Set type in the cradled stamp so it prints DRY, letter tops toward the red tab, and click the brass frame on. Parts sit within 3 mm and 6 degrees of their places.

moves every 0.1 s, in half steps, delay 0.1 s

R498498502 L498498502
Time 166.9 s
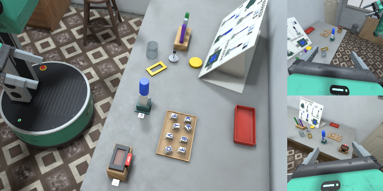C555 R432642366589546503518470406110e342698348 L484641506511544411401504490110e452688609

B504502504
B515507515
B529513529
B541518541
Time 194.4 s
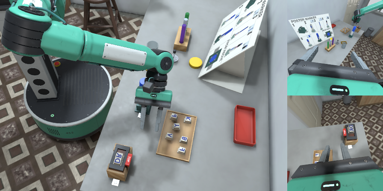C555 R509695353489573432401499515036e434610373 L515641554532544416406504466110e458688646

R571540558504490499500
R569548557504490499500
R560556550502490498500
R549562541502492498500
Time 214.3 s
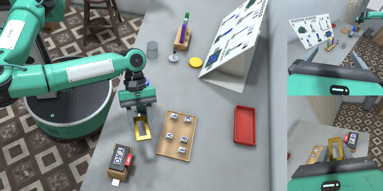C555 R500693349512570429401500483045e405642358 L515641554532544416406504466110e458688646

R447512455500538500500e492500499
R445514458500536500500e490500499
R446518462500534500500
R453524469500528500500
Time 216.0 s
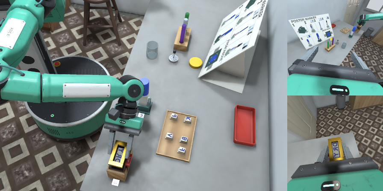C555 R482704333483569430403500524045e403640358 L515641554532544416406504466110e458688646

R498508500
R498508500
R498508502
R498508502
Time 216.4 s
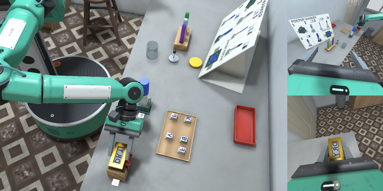C555 R482707333483569430403500524045e403640358 L515641554532544416406504466110e458688646

R498508502
hold
R498500502
hold
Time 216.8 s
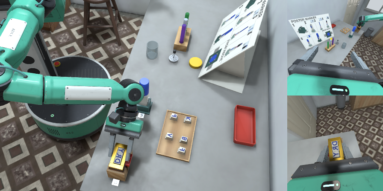C555 R482708333483569430403500524045e404641358 L515641554532544416406504466110e458688646

hold
R498500500
R498504500
R496508501
R496512503
R498514502
R498518500
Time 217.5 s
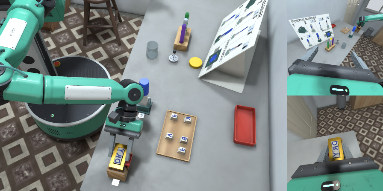C555 R482709333483569429403501524045e404641358 L514641554532544416406504466110e458688646

R498520500
hold
R500500498500500500500
R498502500502500500500
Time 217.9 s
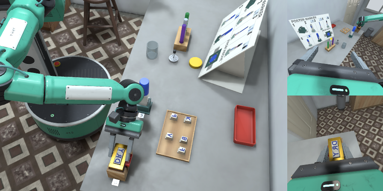C555 R482709333483568429403501524045e405641358 L514641554532544416406504466110e458688646

hold
hold
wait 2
R498500500502500502500
R498496500
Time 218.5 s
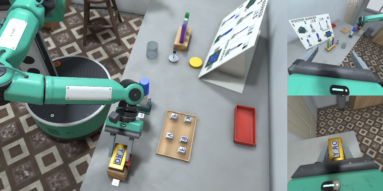C555 R482709333483568429403501524045e404641358 L515641554532544416406504466110e458688646

R498490502
R498490502502500500500
hold
hold
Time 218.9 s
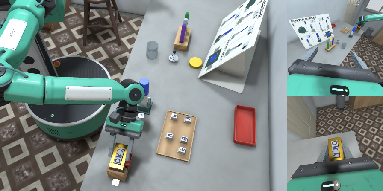C555 R482708333482569430403499524045e404641358 L515641554532544416406504466110e458688646

hold
R498500500
R498504500
hold
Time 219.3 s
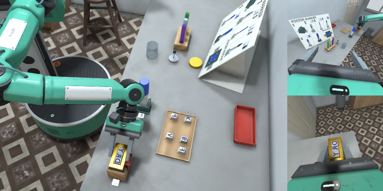C555 R482709333482569430403500524045e404641358 L515641554532544416406504466110e458688646

hold
R498498502500500500517
hold
hold
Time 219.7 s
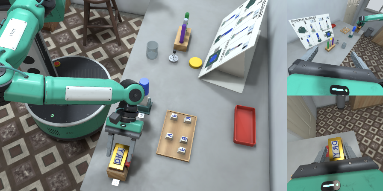C555 R482709333482569430403499524062e404641358 L515641554532544416406504466110e458688646

hold
R496494503
R499474504
R499450510
R504432528
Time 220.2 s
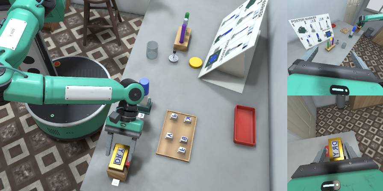C555 R482707333482569430403500524062e404641358 L515641554532544416406504466110e458688646

R509420545
R512420557
R513426559
R509440549
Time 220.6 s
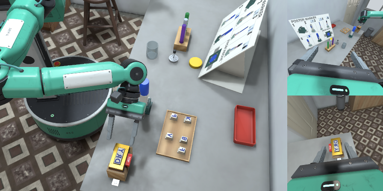C555 R484691342483569430403500524062e404641358 L515641554532544416406504466110e458688646

R506456538e524504500
R503476522e518496501
hold
hold
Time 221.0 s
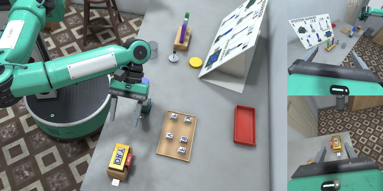C555 R486682350482569430403500524062e408642358 L515641554532544416406504466110e458688646

hold
hold
hold
hold
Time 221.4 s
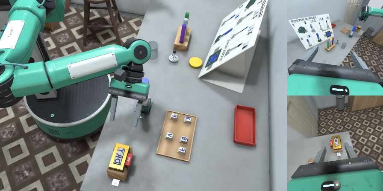C555 R487682350482569430403500524062e408642358 L515641554532544416406504466110e458688646

hold
hold
hold
hold
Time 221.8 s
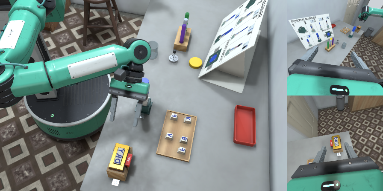C555 R487682350482569430403500524062e408642358 L515641554532544416406504466110e458688646

done
